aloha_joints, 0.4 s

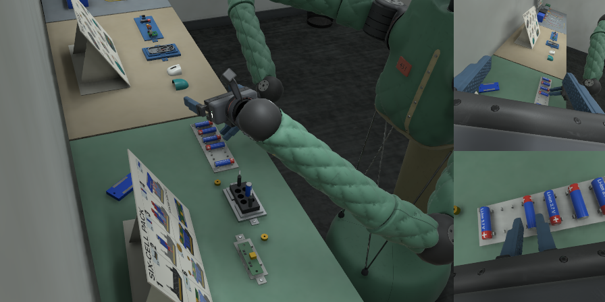R joints 104 53 -124 132 -148 73 105, 697 -235 838, 70 -11 -70, -15 -99 0, 20. L joints 72 32 -44 88 117 -64 141, 886 42 1214, 7 -96 -25, -100 -8 1, 110. Torso joints 574. Base. Camera 1331 958 1886, -36 -68 -64, -89 46 2
[1.258, 0.552, -0.760, 1.527, 2.033, -1.110, 2.469, 1.00, 1.812, 0.923, -2.166, 2.308, -2.586, 1.269, 1.830, 0.18, 0.574, 0.000, 0.000, 0.000]

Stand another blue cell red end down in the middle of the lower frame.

[1.258, 0.552, -0.760, 1.527, 2.033, -1.110, 2.469, 1.00, 1.792, 0.920, -2.166, 2.301, -2.604, 1.266, 1.837, 0.22, 0.574, 0.000, 0.000, 0.000]
